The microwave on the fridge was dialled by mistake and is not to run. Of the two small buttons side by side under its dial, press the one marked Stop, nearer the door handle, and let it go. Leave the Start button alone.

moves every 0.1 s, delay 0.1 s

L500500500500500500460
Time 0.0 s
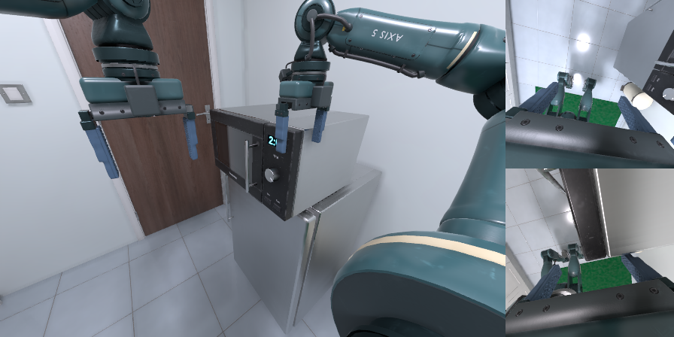C526 R526534342500600500580500560110e590502308 L461533314500600499580500560110e429493247

L504505503502501498460
L509513509506502495460
L514522515509503491460
L518529519511504489460
L521532521513505488460e482514503
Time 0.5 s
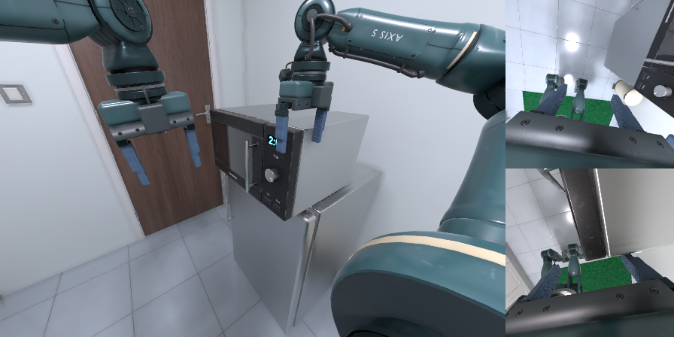C526 R526534342500600500580500560110e590502308 L466541319510599509582486556076e425495248

L522531521514505487460e482515504
L522530521513505487460e483518506
L522530521513505487460e484521508
L522531521514505487460e485525509
L521530520514505487464e486528510
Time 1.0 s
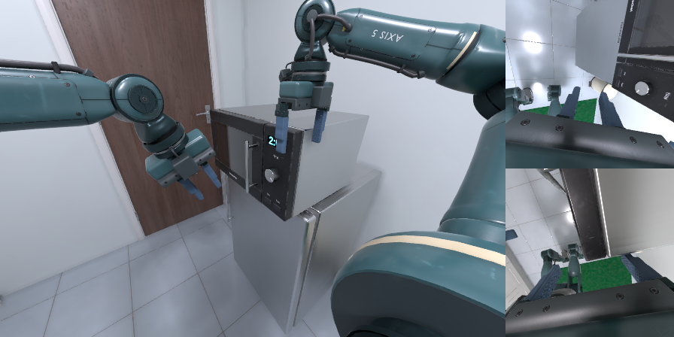C526 R526534342500600500580500560110e590502308 L478558331535588531579454541031e416505251

L521530520513505487500e489530511
L521530520513505487500e491533512
L521530519514505487500e493537513
L521529519514505487500
L521529519513505488500
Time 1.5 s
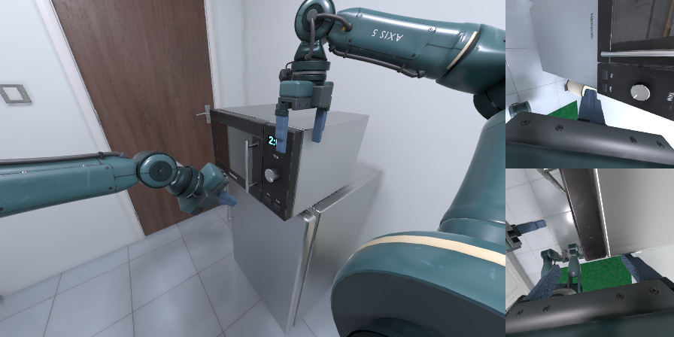C526 R526534342500600500580500560110e590502308 L490574342559566547567428518000e411522257

L519527519512504488500
L516523515511504490500
L513518511509503492500
L508511507505502495500
L502505503
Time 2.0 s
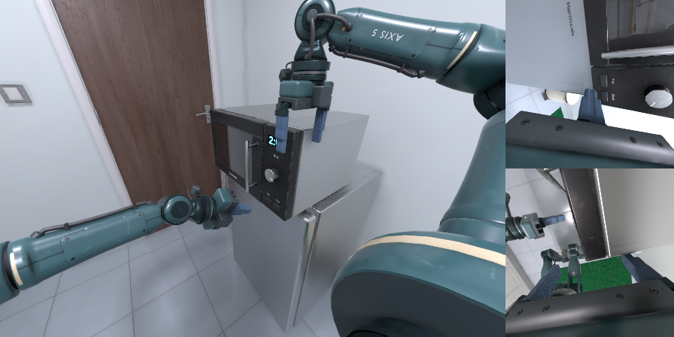C526 R526534342500600500580500560110e590502308 L499587350573543553552415498000e411551263

L500501500
hold
hold
L507500504
L518501510
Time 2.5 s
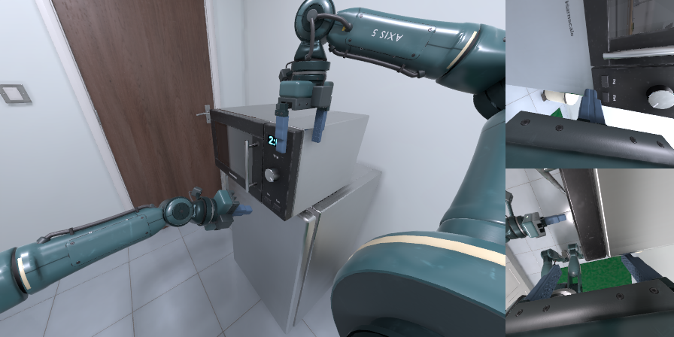C526 R526534342500600500580500560110e590502308 L499587351573543553552415497000e412554263

L526501513
L527501515
L521500513e525501511
L513500509e517499507
L507500506
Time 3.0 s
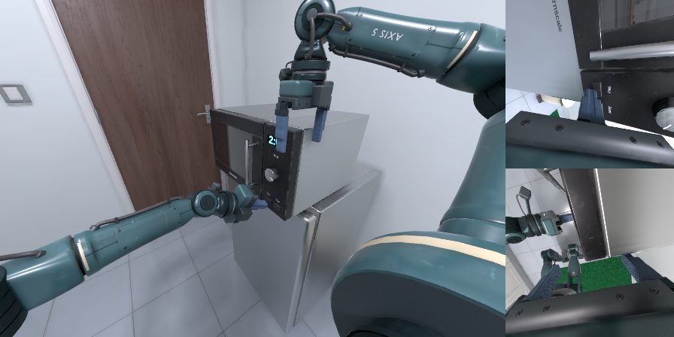C526 R526534342500600500580500560110e590501308 L512587357573543553552415497000e424555269

L506500503
L504500502
hold
hold
R502500498 L493500494
R505500495 L482499486501500500540
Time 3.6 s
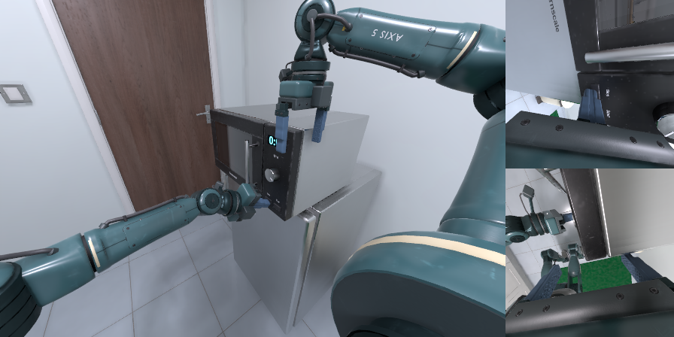C526 R526534342500600500580500560110e590502308 L513588359573543553552415497000e427555270

R507500490 L470494478500500500540
R508500488 L462487473500500499540e455483478
R508500488 L460482472500500500540
R509500489 L463480473500500500540
R507501491 L470482477500501500540
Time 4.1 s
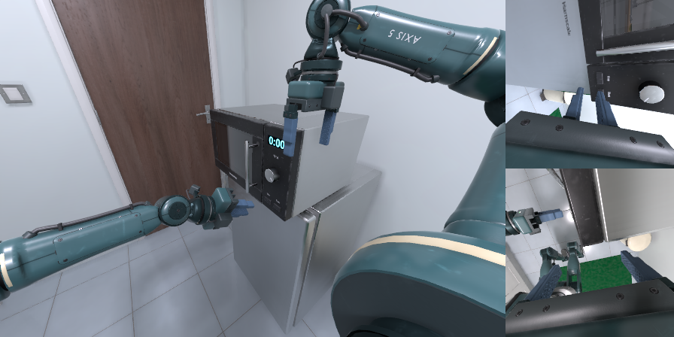C526 R530534337499600500580500559110e594505307 L497583347573542554552414497028e408548260

R504501494 L478487483500501500540
R502500497 L488493492500500500540
L497498498499500500540
L500500500499500500540
R500500500 L500500500500500500537
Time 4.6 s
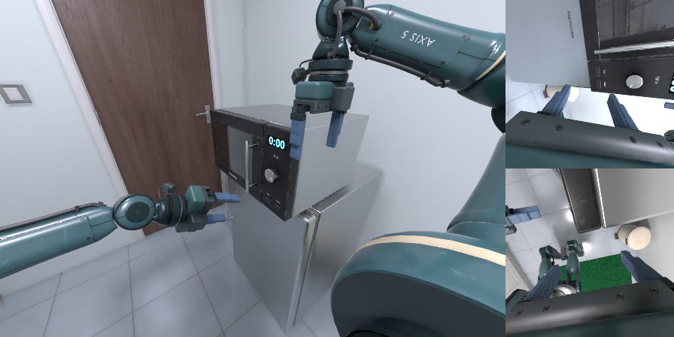C526 R532534334500600500580500559110e596507306 L487577339573542554552414497073e398545252

hold
hold
hold
hold
hold
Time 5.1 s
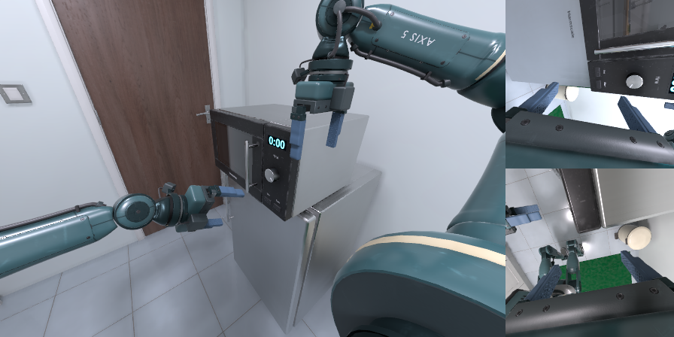C526 R532534334500600500580500560110e596507306 L487577339573542554552414497110e398545252

hold
hold
hold
hold
hold
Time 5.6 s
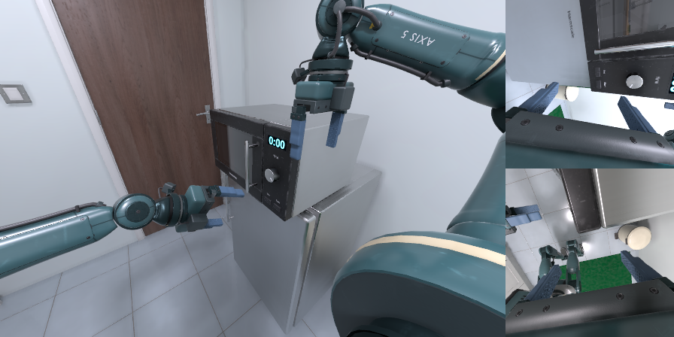C526 R532534334500600500580500560110e596507306 L487577339573542554552414497110e398545252

hold
hold
hold
hold
hold
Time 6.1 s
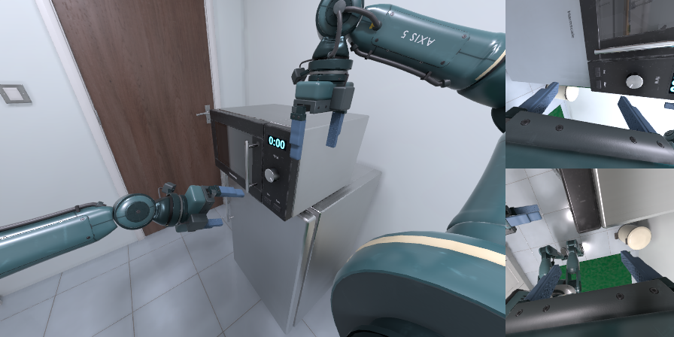C526 R532534334500600500580500560110e596507306 L487577339573542554552414497110e398545252

done
